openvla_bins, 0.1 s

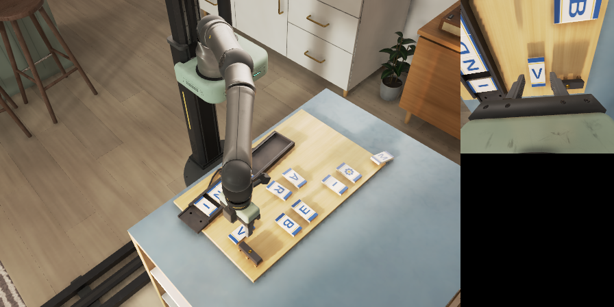R 31 202 1208, 7 66 75, 67 53 -53, 52. Base. Camera 1091, -7 -66 -75

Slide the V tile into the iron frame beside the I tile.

128 131 131 128 128 128 120 128 128 128
